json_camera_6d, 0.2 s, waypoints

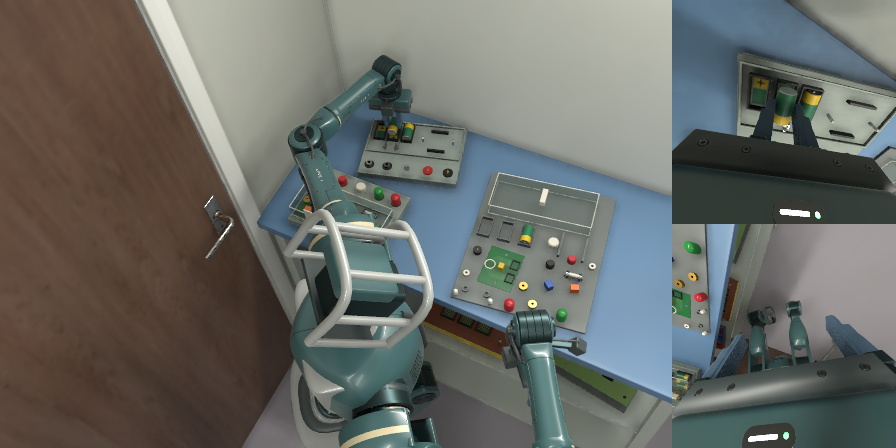R 366 288 1397, 15 53 84, 15 82 -55, 110. L 161 -284 2010, 15 53 83, 96 14 -26, 24. Base. Camera 2477, -15 -53 -84
{"right": {"position": [0.366, 0.288, 1.397], "rotation": [0.977, -0.207, -0.042, 0.151, 0.824, -0.546], "gripper": 0.110}, "left": {"position": [0.161, -0.284, 2.010], "rotation": [0.253, -0.836, 0.486, 0.956, 0.138, -0.260], "gripper": 0.024}, "base": [0.000, 0.000, 0.000]}

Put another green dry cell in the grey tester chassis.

{"right": {"position": [0.366, 0.288, 1.397], "rotation": [0.977, -0.207, -0.042, 0.151, 0.824, -0.546], "gripper": 0.110}, "left": {"position": [0.163, -0.278, 2.020], "rotation": [0.252, -0.837, 0.486, 0.956, 0.137, -0.261], "gripper": 0.000}, "base": [0.000, 0.000, 0.000]}
